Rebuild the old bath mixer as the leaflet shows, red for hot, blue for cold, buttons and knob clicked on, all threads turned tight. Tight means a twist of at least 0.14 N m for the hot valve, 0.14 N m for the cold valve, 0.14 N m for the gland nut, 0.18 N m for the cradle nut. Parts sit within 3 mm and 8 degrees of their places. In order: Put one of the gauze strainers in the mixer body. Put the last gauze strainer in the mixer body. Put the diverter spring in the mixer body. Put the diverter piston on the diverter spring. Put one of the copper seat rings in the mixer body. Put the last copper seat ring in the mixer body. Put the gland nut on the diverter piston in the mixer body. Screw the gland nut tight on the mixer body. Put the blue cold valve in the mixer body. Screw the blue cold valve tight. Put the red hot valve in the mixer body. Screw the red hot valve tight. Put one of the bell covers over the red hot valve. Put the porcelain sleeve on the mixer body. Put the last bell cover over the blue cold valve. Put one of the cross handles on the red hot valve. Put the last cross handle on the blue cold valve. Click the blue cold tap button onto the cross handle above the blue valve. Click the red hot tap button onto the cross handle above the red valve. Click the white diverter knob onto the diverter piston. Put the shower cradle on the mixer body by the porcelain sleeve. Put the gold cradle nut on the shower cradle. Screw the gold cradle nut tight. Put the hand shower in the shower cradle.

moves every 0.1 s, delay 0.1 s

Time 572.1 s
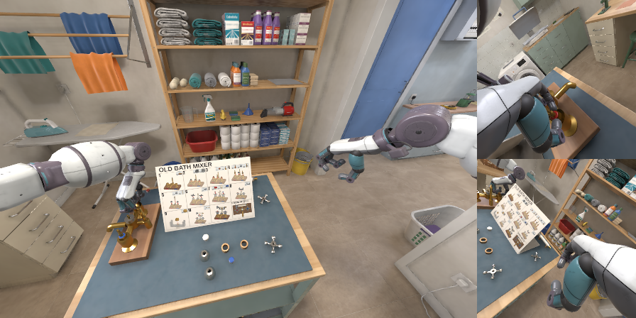C536 R584593353498600500441499581018t524531633i526585635m509555592e672543244 L384649365501600500506499600009t525464633i527424635m509445579e362561292

L503500500500494501500m500500501
L502500501500477501500t499501500i500499500
L502500501500458501500t499501500i500499500e494509492
L499500502499446500500t500504500i500497500
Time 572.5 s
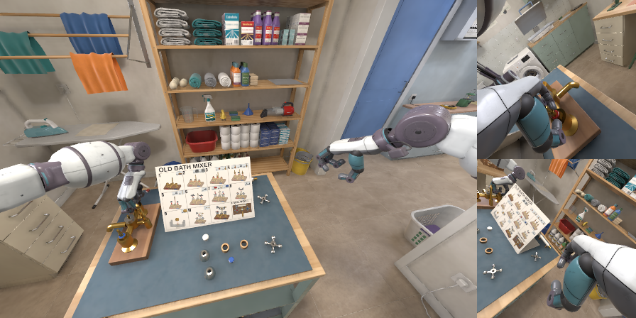C536 R584593353498600500441499581018t524531633i526585635m509555592e672543244 L385649366500600501493499600011t525465633i527422635m509445580e361562292

L498500502500443499500t500506500i499493500m500501504e482507477
L497500501500443499500t500506501m500500507
L498499501501444500500t500504500i499496500m500500507e471502461
L498500501501444499500t500499500m500500507
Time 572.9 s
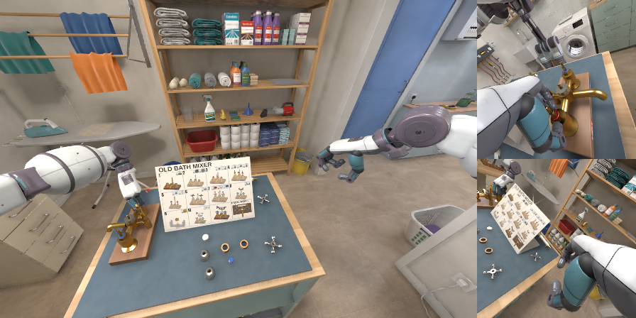C536 R584593353498600500441499581018t524531633i526585635m509555592e672543244 L385649366499600500433500574018t524470633i526417635m509445582e355565283

L498500501501443499500t500496499m500501506e468497449
L497499500501443499500
L497498500502444499500t500499500i500502500m500500503
L498500499502448499500i501505500e476488451
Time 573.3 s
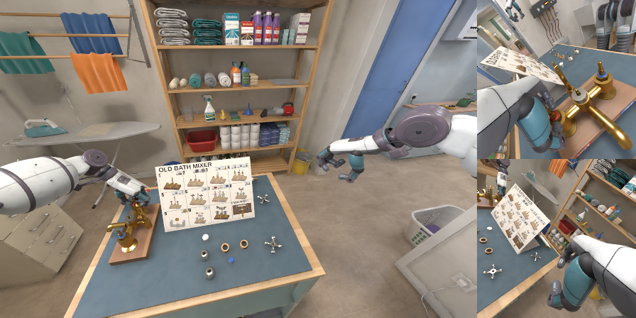C536 R584593353498600500441499581018t524531633i526585635m509555592e672543244 L384649367499600498400499494018t524470633i525415635m509446591e344565265

L499499499502455499500
L500498500502471499500i500502500
Lt500496499i500502499m500500499
L500501500502511500500t500494499i500503499m500500497
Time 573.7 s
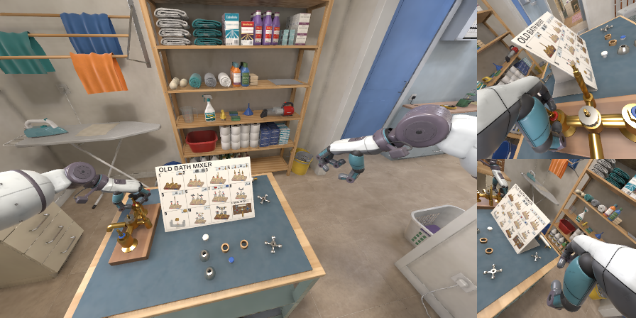C536 R584593353498600500441499581018t524531633i526585635m509555592e672543244 L383649367500600499421499438016t524470633i526420635m509446593e336560251

L500501500501530500500t500499500i500501500m500500501
L502501501500545500500t500500501i500504501m500500501e516512537
L503500502500553499500t500499500i500501500
L503500501499557500500t501493498i501506498m500500497e528508554
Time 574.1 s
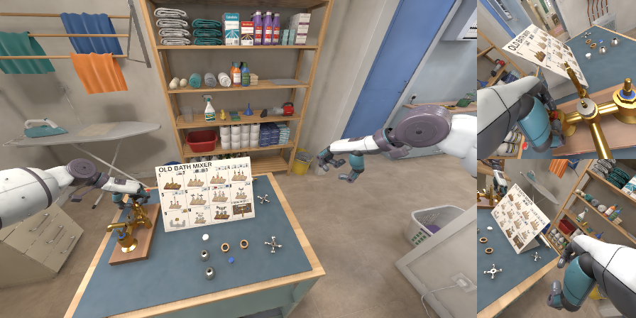C536 R584593353498600500441499581018t524531633i526585635m509555592e672543244 L384649367500600501406500467013t524467633i526421635m509446593e339563257

L503500500499558500500t501488495i502510494m500501496
L503499500499559501500t501487495i502512494e534500554
L503499499499559501500t501486495i502512495m500500496
L503499499498558501500m500500496e531494543
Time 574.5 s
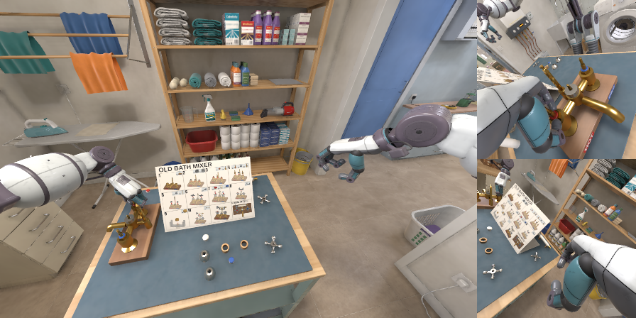C536 R584593353498600500441499581018t524531633i526585635m509555592e672543244 L384649366501600502406500535010t524465633i526423634m509446590e350566276

L503499498498558502500m500500496
L502499498499558502500m500500496e521489528
L502499498499556502500t502486494m500500496
L502499499499540502500
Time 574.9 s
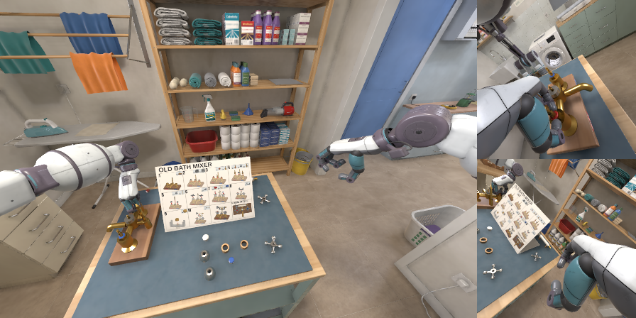C536 R584593353498600500441499581018t524531633i526585635m509555592e672543244 L385649365502600502470499596009t524465633i526424635m509446584e360564289

L502499499499520502500m500499497
L502499500499507501500
hold
Lm500499498
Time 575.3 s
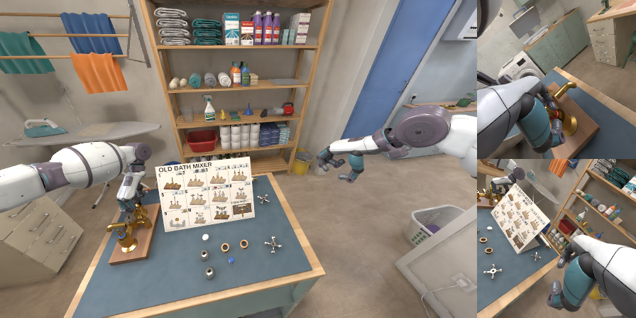C536 R584593353498600500441499581018t524531633i526585635m509555592e672543244 L385649365501600500507500600009t525464633i526424635m509445580e362562292

L502499500500500501500
hold
L501500500500500500500
hold
hold
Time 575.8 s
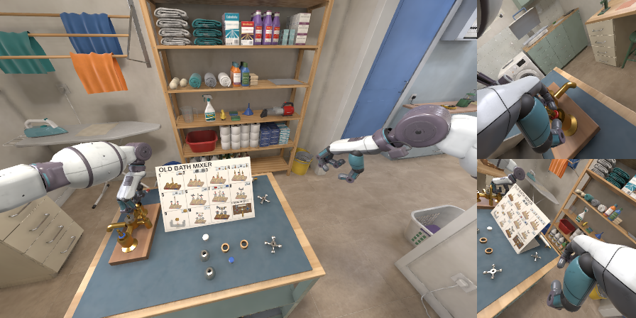C536 R584593353498600500441499581018t524531633i526585635m509555592e672543244 L385649365501600500507500600010t525464633i526424635m509444578e362562292

hold
L502499500500499501500t500491497i501508497
Lt500498499i500502499
L502499500500498501500t500501500i500499500
L502499500500494501500
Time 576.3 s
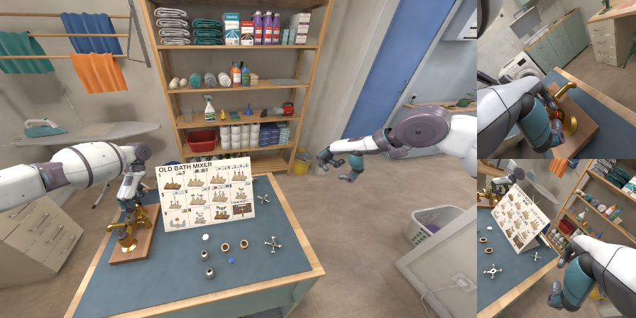C536 R584593353498600500441499581018t524531633i526585635m509555592e672543244 L385649365501600500506500600010t524464633i526423635m509444578e362562292

L502499500500477501500t500501500i500499500
L501500501500458500500t500501500e494508491
L499501502500446500500t500504500i500496500
L497500502500443500500t500506500i499494500m500501505e482507476
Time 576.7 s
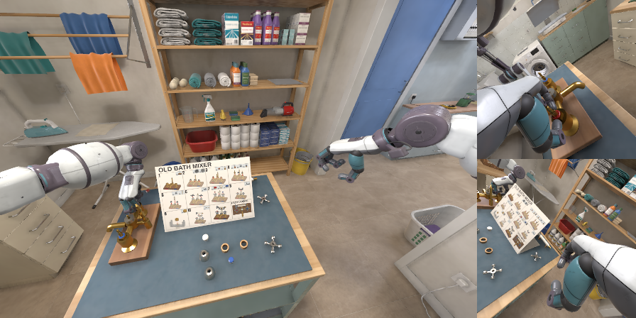C536 R584593353498600500441499581018t524531633i526585635m509555592e672543244 L385649366500600500485500599012t525466634i526422635m509444578e361564291

L497500501500443499500m500500507
L497499501501444499500t499502500m500500507e471503461
L498500501501444499500t500498500m500500508
L498499501501443499500t500497500m500500507e468497449
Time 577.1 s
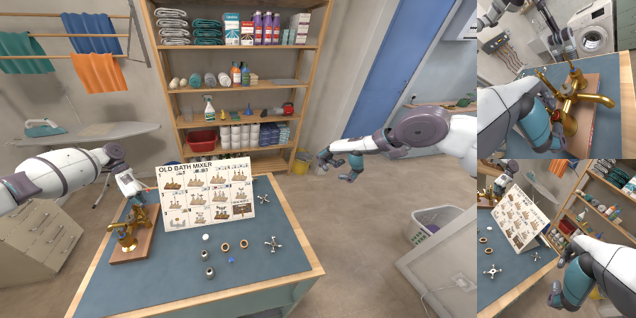C536 R584593353498600500441499581018t524531633i526585635m509555592e672543244 L385649367499600500414499551021t525472633i525416635m509445585e353567280

L498499501501443499500t500497500m500501506
L497499500502444499500i500502500e471490446
L498500499502448499500t500498500i501505500
L499499499502455499500t500500499
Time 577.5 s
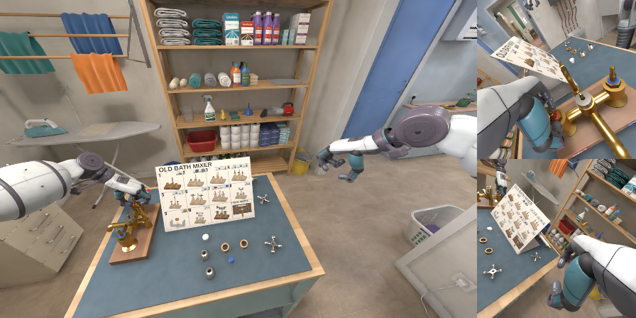C536 R584593353498600500441499581018t524531633i526585635m509555592e672543244 L384649367499600498403499475018t524469634i525416635m509446592e341565260

L500498499502471499500t500500499i500501500
L500500499502486500500t500496499i500503499m500500499
L500501500502495500500t500495499m500500497
Lt500500501i500501500m500500501
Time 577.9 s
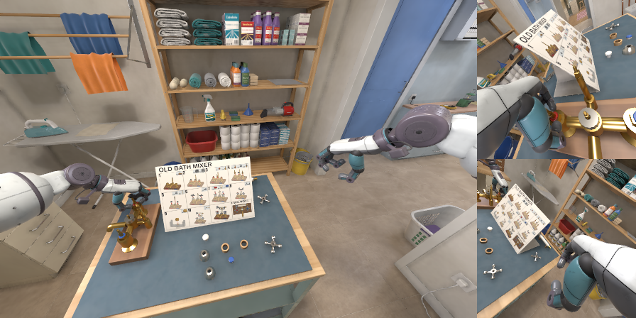C536 R584593353498600500441499581018t524531633i526585635m509555592e672543244 L384649367500600499423500436015t524468633i526420635m509446593e336561250

Li500503501
Lt500498500i500502500m500500501
Lt501490497i502508497m500500497
L500500500500505500500t501484494i502512493m500501496
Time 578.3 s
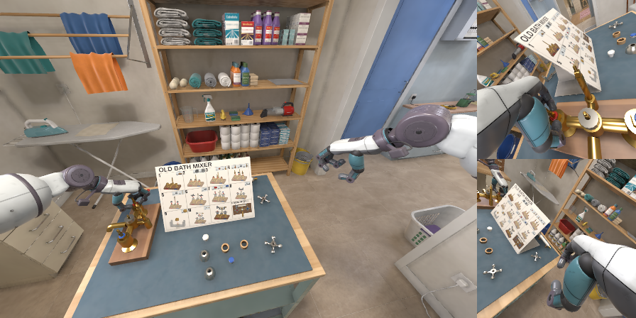C536 R584593353498600500441499581018t524531633i526585635m509555592e672543244 L383649367500600501424501435011t524466633i526423635m509446593e336561248

L501500501500519500500t501485494i502513493m500500496e506503515
L502500501499535500500t501485494i502514493m500500496
L502500501499547500500m500500496
L503500500499554500500i503514493m500500496e524511549
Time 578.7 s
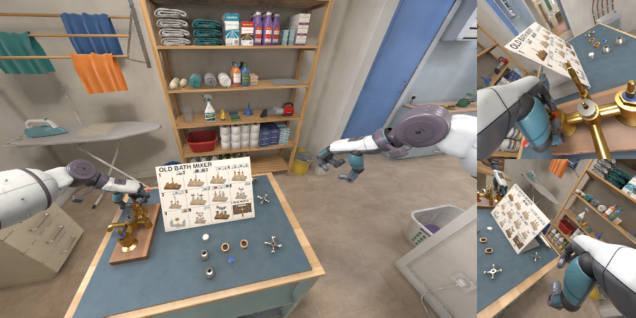C536 R584593353498600500441499581018t524531633i526585635m509555592e672543244 L384649367500600501407501463008t525463633i526423635m509446587e338563254

L503500500499557500500m500500496
L504500500499558501500e531503555
L504500499499558501500m500500496e532500552
L503500499499558501500e532497547
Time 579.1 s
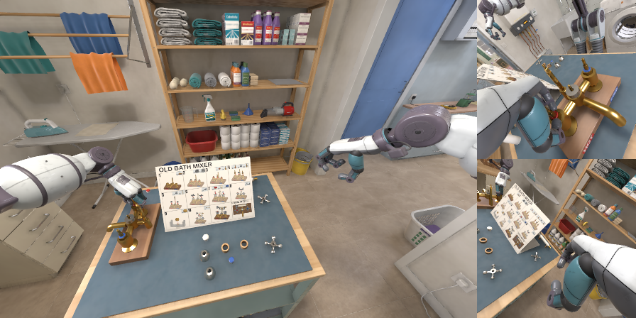C536 R584593353499600500441499581018t524531633i526585635m509555592e672543244 L384649366501600502408501540008t525464633i527424635m509446583e348567273

L503499499499557502500
L503499498499557502500m500499498e524492532
L502499498499558502500
L502499498499554502500e513488517
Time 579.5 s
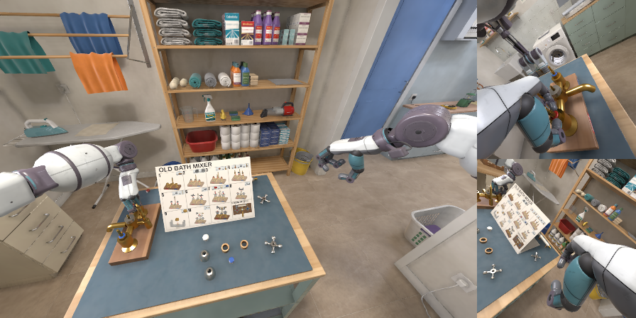C536 R584593353498600500441499581018t524531633i526585635m509555592e672543244 L385649366502600501465500594009t526464633i527424635m509446579e359565287

L502499499500535502500
L501499499500517502500
hold
hold
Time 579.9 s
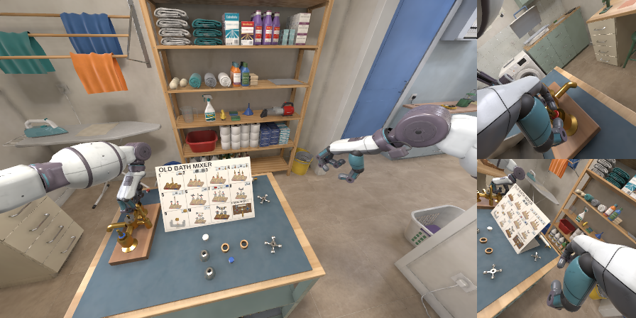C536 R584593353498600500441499581018t524531633i526585635m509555592e672543244 L385649365501600500507499600009t528464633i527424635m509445579e362562292

hold
L501499500500499501500t497490496i501510495m500499500
L501499500500498501500t499497499i500503499m500499500
L501499500500497500500t500501500i500499500m500501500
L501499500500497500500m500501500
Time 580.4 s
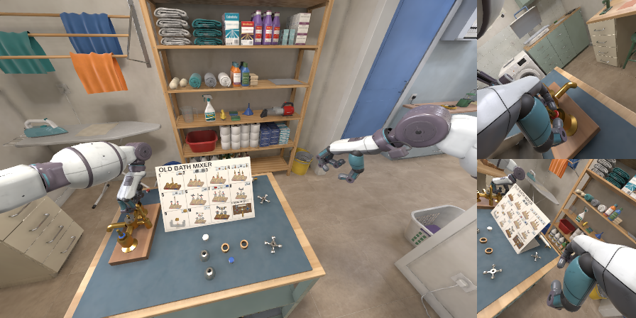C536 R584593353498600500441499581018t524531633i526585635m509555592e672543244 L385649365501600500505500600009t528464633i526424635m509444579e362562292

L501500500500497501500t500501500
L501500500500498501500t500501500i500499500
L500500500500498500500t500504500i500497499
L500500500500499500500t498507500i499492499m500500505
